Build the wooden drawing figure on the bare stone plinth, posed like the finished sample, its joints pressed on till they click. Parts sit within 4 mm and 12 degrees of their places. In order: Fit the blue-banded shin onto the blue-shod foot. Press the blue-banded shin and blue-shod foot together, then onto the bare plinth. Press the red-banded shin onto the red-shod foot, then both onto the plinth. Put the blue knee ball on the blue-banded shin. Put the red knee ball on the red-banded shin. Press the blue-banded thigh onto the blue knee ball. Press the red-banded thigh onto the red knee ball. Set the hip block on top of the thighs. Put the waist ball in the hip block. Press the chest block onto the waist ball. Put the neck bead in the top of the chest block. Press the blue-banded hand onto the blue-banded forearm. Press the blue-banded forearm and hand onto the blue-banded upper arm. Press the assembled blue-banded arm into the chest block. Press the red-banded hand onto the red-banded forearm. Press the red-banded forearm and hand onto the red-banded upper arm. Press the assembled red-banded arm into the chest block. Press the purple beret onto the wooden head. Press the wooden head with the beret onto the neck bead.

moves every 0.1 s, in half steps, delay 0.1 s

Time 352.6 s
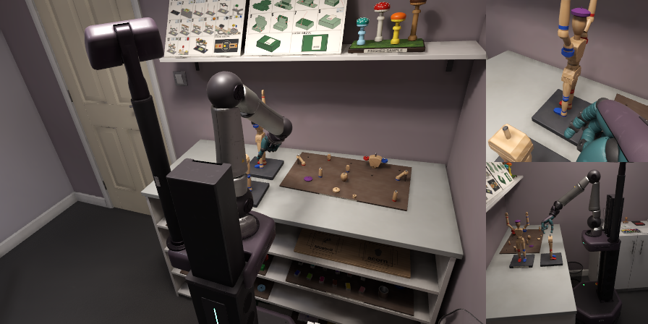C530 R506661544456589509521501598027t515518624i515575625m507544574r490541567l479539560e482562458

R632550480494466464500
R632554480496466464500
R630556483498466463500
R630558483500464465500
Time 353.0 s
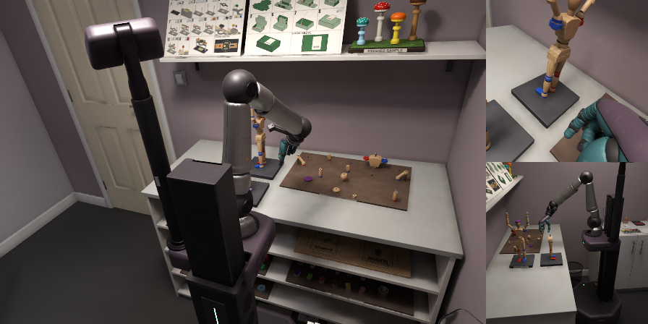C530 R526669541473596500503500600027t515518624i515575625m507544574r490541567l479539560e492564468

R628558483502464464500
R628562483503464466500
R626562482504464465500
R626566482507464467500
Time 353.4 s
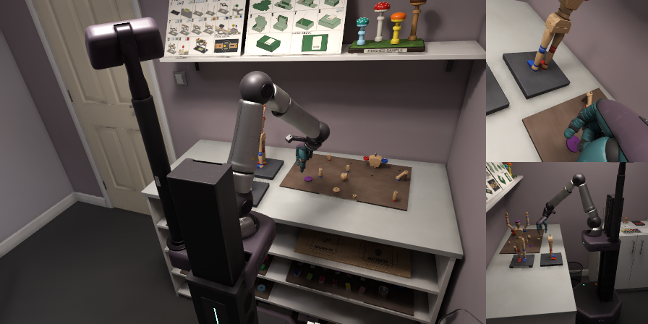C530 R546679540490600498485500599027t515518624i515575625m507544574r490541567l479539560e505570476

R624568482507464469500
R624570482509462468500
R618574482510462470500
R611574482511464472500
